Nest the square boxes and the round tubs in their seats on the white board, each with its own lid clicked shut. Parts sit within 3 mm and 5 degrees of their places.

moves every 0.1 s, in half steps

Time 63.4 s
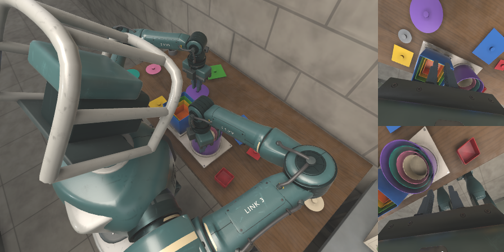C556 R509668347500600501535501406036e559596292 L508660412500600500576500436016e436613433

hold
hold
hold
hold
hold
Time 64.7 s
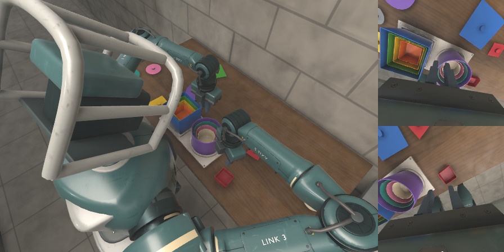C556 R534666332500600501535501406036e568597265 L517665383500600500574500433016e458614430

R590492440 L533512391500504500500e601502463
R592492441 L533514391500504500500e599504457
R592492441 L535514391498504500500
R592492441 L533514391498504500500
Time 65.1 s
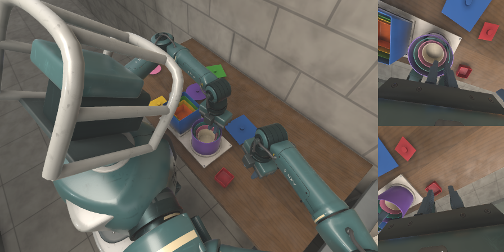C556 R554664319499600501535501406036e568598245 L524667360500600500572500431016e479615420

R592492441 L533516389
R592492441 L531520391500504500500
R592494441e485504448 L531534397
R592494443 L529548407498504498500
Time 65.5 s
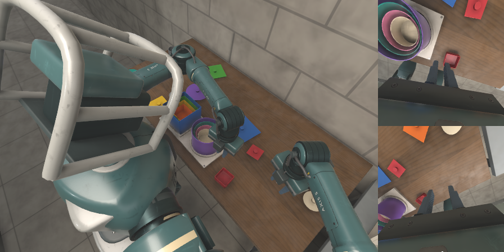C556 R573662306500600501535501406036e565601231 L530672337499600501571501429016e497618404

R588492444 L522560429
R581494448 L513566456500502500500
R561496462 L507554480
R539496477498500500500 L502536494
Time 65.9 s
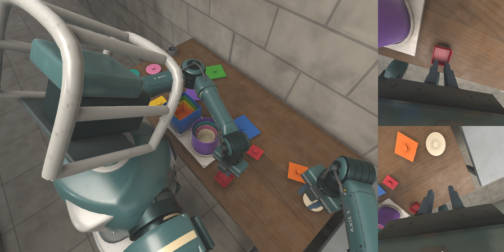C556 R590661295500600501535501406036e563602224 L533685326499600501570501428016e504624394

R518498489 L500522500
L498512502
R500500500
hold
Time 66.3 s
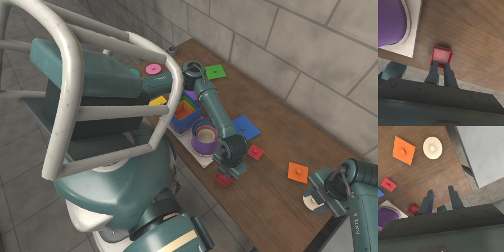C556 R592661293500600500535500406036e563602224 L533688326500600500570500428016e503626394

hold
L502500500
hold
R500500502 L500500500
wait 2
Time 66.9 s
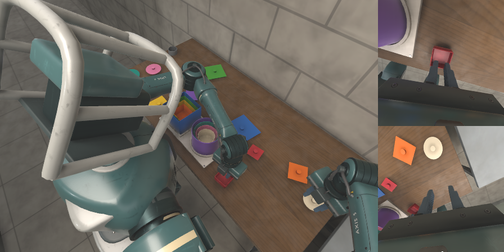C556 R592661294500600500535500406036e563602225 L533688326500600500570500428016e503626394

hold
L500512500
L500524500
L500536500
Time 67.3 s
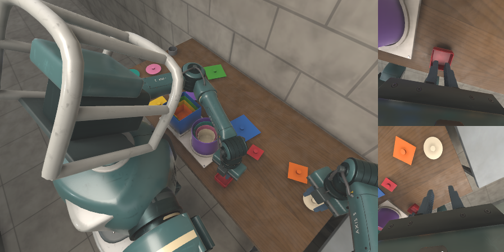C556 R592661294500600500535500406036e563602225 L533691326500600500570500428016e503627394

L500540500
L500534502
L500522500498500500520
L500512500
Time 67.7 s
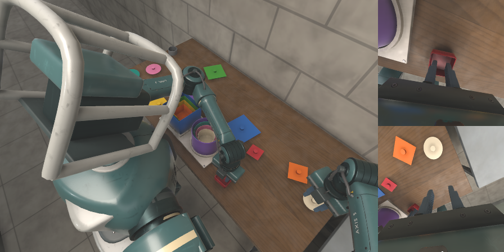C556 R592661294500600500535500406036e563602225 L533697326500600499570500428025e503631394

L500506500
hold
hold
R496504514500496500500 L500490500
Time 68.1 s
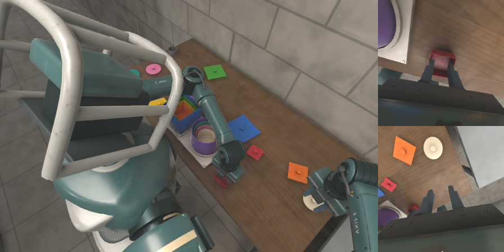C556 R592661294500600500535500406036e563602225 L533697326500600499570500428032e502631394

R489512530500492500500 L500472500
R480522555500486500500 L500442502
R474528577500482500500e520498563 L498416504
R467534593500478500500e522500579 L492404516
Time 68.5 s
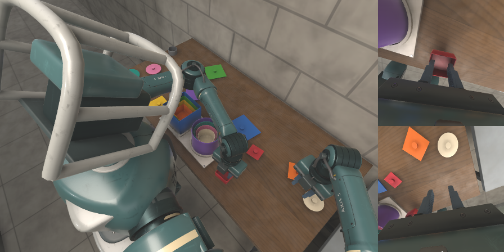C556 R588666307500600500545500411036e567602233 L533684326500600499570500428032e503625395

R465536599502476500500e520506587 L481404531500502500500
R463538601502476500500 L469416551
R465538599502476498500 L460432567500502500500
R465538599500476498500 L454448581500504500500
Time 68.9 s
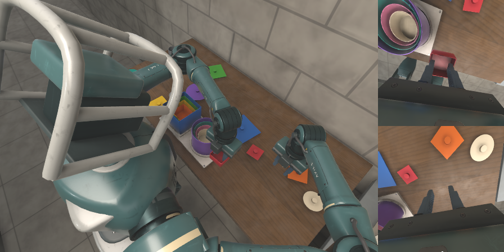C556 R580674329500600500560500420036e570605252 L526667338501600499569499427032e497616405

R465540601502476500500 L450460587502504502500
R465540599502476500500 L448470589502504502500
R467542595502476500500 L447476591500504502500
R470542583502480498500 L445478593500504500500
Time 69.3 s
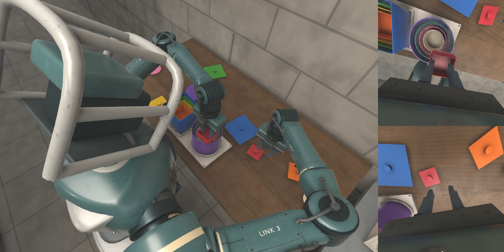C556 R573683349500600500573501432036e569611273 L515661358500600499566499425032e479613421

R476540565500484498500 L445478593500504500500
R487532536 L447476593500504502500
R496526514 L447476593500504502500e383490537
R502516502502500500500 L447480591502504502500
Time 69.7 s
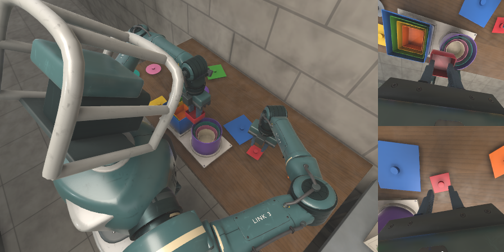C556 R571689356500600500577500436036e566615283 L504656377500600499564499423032e455612431

R500510498 L445488591502504500500
R502504498 L450504587
R500502500 L454522581500502502500
L464546563500502502500
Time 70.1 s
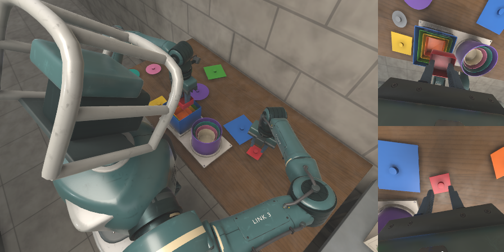C556 R571690356500600501577500436036e566616283 L494658395500600499562500422032e432613433

R500500500 L475568543502502500500
L487578522502502500500
L496572508
L500554502
